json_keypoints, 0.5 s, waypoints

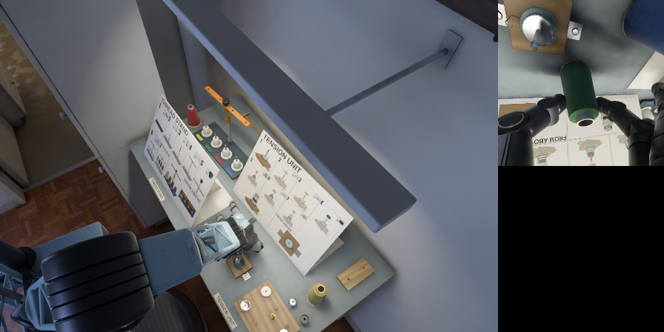R 592 40 904, 33 32 -89, -32 92 21, 37, tips 0 -31 175, 30 106 171, 0 28 177, -30 105 171. Base. Camera 419 -375 1982, 23 51 -83, 90 -44 -2
{"arm": {"points": [552.4, 2.3, 1011.1, 601.0, 14.2, 898.4, 583.1, 66.4, 910.3], "thumb": [0.0, -31.4, 175.4], "index": [30.3, 105.8, 170.7], "middle": [0.0, 28.4, 176.8], "ring": [-30.3, 105.0, 171.5]}, "base": [0.0, 0.0, 0.000]}

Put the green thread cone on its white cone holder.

{"arm": {"points": [566.4, 28.6, 1067.6, 617.2, 38.6, 957.4, 606.2, 78.6, 963.9], "thumb": [0.0, -11.0, 168.3], "index": [30.3, 97.8, 175.7], "middle": [0.0, -0.7, 166.4], "ring": [-30.3, 95.8, 176.1]}, "base": [0.0, 0.1, 0.000]}
